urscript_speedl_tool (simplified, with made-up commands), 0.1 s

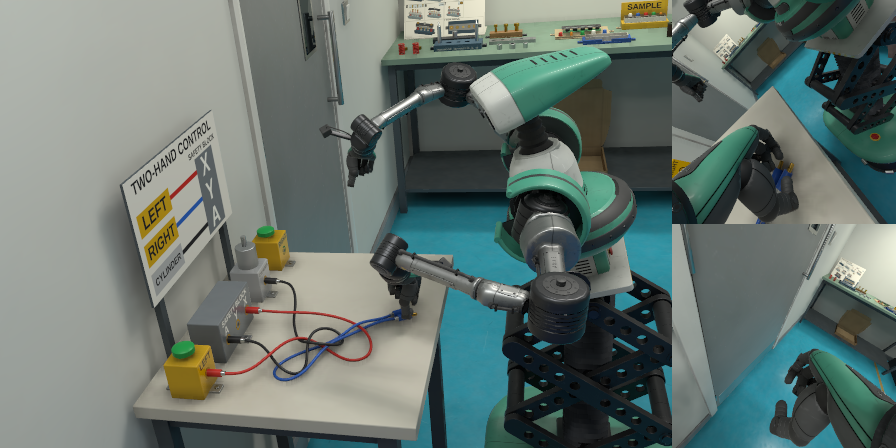R -52 794 1885, -26 97 1, 6 0 100, 14, tips 17 27 107, 17 68 108, 7 43 74, -10 40 66, -21 39 60. L 59 873 1346, -5 100 2, -30 0 -95, 14, tips 17 -27 107, 17 -67 108, 6 -44 74, -10 -41 66, -22 -40 59. Base. Camera 892, -5 43 90, 99 12 0

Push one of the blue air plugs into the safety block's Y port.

right: speedl(in_tool([0.000, 0.000, 0.000, 0.00, 0.00, 0.00]), a=5)
right: rq_move(218)
right: set_thumb([0.000, 0.000, 0.000])
right: set_index([0.000, 0.000, 0.000])
right: set_middle([0.000, 0.000, 0.000])
right: set_ring([0.000, 0.000, 0.000])
right: set_little([0.000, 0.000, 0.000])
left: speedl(in_tool([0.000, 0.000, 0.000, 0.00, 0.00, 0.00]), a=5)
left: rq_move(217)
left: set_thumb([0.000, 0.000, 0.000])
left: set_index([0.000, 0.000, 0.000])
left: set_middle([0.000, 0.000, 0.000])
left: set_ring([0.000, 0.000, 0.000])
left: set_little([0.000, 0.000, 0.000])
set_base([0.000, 0.000, 0.00])
